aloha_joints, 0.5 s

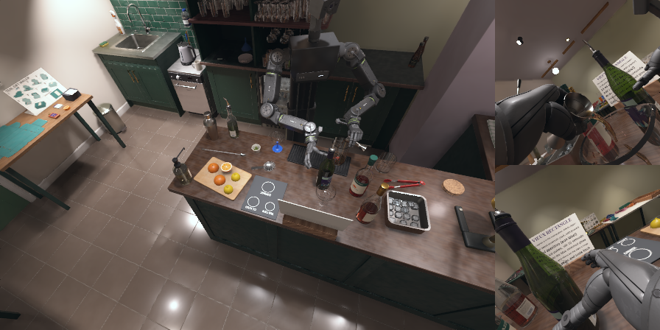R joints 40 16 -58 84 -28 -59 152, 668 -36 157, 78 53 -34, 57 -82 2, 81, tips 13 -22 96, 18 101 97, 4 102 98, -10 103 95, -24 99 77. L joints 22 40 -43 112 -27 -39 75, 589 142 181, 73 -18 -66, -66 5 -75, 4, tips 12 -29 103, 20 -48 105, 5 -43 104, -9 -36 47, -18 -36 43. Torso joints 924. Base. Camera 1430 -316 1141, -61 -8 -79, 0 99 -10
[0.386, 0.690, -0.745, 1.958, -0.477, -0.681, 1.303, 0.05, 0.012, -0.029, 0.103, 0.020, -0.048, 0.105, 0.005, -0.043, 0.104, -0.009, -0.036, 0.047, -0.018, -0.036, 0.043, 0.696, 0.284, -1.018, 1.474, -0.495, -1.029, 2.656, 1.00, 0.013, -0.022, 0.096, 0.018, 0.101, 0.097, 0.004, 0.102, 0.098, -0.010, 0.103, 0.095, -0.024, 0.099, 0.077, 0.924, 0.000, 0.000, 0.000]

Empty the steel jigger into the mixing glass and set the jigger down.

[0.361, 0.664, -0.786, 1.927, -0.832, -0.652, 1.234, 0.00, 0.014, -0.038, 0.101, 0.018, -0.040, 0.103, 0.005, -0.041, 0.102, -0.009, -0.036, 0.046, -0.018, -0.035, 0.043, 0.695, 0.283, -1.018, 1.473, -0.497, -1.027, 2.658, 1.00, 0.013, -0.023, 0.096, 0.018, 0.102, 0.096, 0.004, 0.102, 0.097, -0.010, 0.103, 0.095, -0.023, 0.099, 0.077, 0.925, 0.000, 0.000, 0.000]
